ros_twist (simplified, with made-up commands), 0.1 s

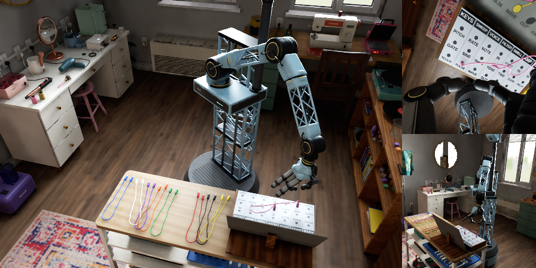R 167 764 186, 8 1 -100, 90 -42 7, 21, tips 0 -23 158, 30 124 157, 0 21 160, -30 125 157. Base. Camera 1189 1318 1410, -46 -62 -63, -80 60 0

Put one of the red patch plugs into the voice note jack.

twist: {linear: {x: 0.167, y: -0.198, z: 0.017}, angular: {x: 0.00, y: 0.00, z: 0.00}}
gripper: {position: 0.020}
thumb: {thumb_x: 0.000, thumb_y: 0.000, thumb_z: 0.000}
index: {index_x: 0.000, index_y: 0.000, index_z: 0.000}
middle: {middle_x: 0.000, middle_y: 0.000, middle_z: 0.000}
ring: {ring_x: 0.000, ring_y: 0.000, ring_z: 0.000}
cmd_vel: {linear: {x: 0.000, y: 0.000}, angular: {z: 0.00}}
